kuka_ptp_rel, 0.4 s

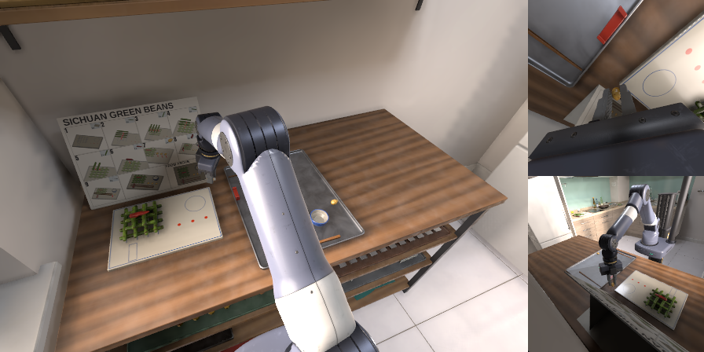R joints -9 56 55 6 61 -56, 671 115 60, 13 11 -99, -89 46 -7, 17. Torso joints 505. Base. Camera 20 129 674, 68 -22 -70, -30 -95 0

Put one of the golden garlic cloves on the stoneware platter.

PTP_REL {A1 -4.21, A2 -4.68, A3 7.01, A4 -3.54, A5 -3.49, A6 21.05}
GRIP(11.9)
